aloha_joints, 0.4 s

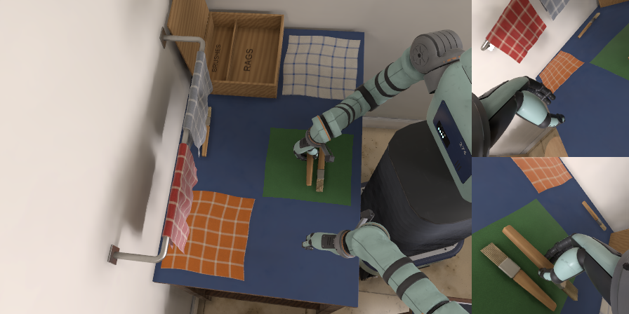R joints 24 15 -18 121 80 -163 121, 407 -160 54, -30 11 -95, 89 -33 -32, 16, tips 13 23 104, 18 52 106, 3 53 105. L joints 105 71 -100 125 -137 57 -124, 478 140 193, 0 0 -100, -93 37 0, 32, tips 13 -17 105, 18 -61 105, 3 -62 106. Torso joints 235. Base. Camera 645 332 1364, -1 -39 -92, -97 23 -9
[1.834, 1.231, -1.744, 2.188, -2.390, 1.000, -2.159, 0.39, 0.013, -0.017, 0.105, 0.018, -0.061, 0.105, 0.003, -0.062, 0.106, 0.420, 0.257, -0.313, 2.116, 1.404, -2.840, 2.114, 0.20, 0.013, 0.023, 0.104, 0.018, 0.052, 0.106, 0.003, 0.053, 0.105, 0.235, 0.000, 0.000, 0.000]

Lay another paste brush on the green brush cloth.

[1.835, 1.233, -1.744, 2.189, -2.390, 1.000, -2.160, 0.39, 0.013, -0.017, 0.105, 0.018, -0.061, 0.105, 0.003, -0.061, 0.106, 0.406, 0.312, -0.397, 2.097, 1.331, -2.697, 2.094, 0.02, 0.014, 0.034, 0.101, 0.018, 0.045, 0.104, 0.004, 0.049, 0.104, 0.234, 0.000, 0.000, 0.000]
